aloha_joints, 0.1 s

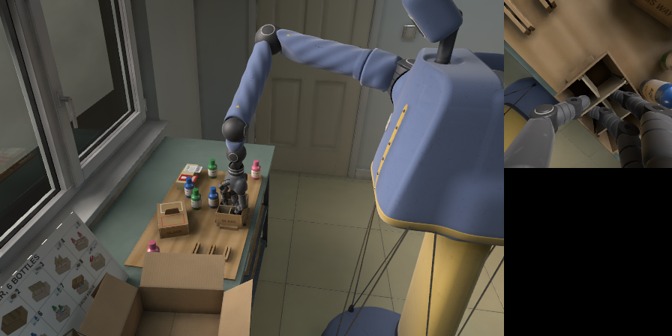R joints 100 24 -127 110 -57 -3 -144, 672 -96 75, 1 -2 -100, 73 -69 2, 12, tips 0 -8 176, 15 46 178, -15 7 176. Torso joints 738. Base. Camera 396 1185 1060, 14 -84 -52, -99 -17 1
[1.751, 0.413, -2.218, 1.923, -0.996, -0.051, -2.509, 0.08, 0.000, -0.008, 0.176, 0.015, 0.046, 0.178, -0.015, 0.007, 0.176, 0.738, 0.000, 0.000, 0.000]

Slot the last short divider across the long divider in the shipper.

[1.752, 0.413, -2.218, 1.923, -0.997, -0.052, -2.509, 0.13, 0.000, -0.013, 0.175, 0.015, 0.047, 0.178, -0.015, 0.012, 0.177, 0.738, 0.000, 0.000, 0.000]
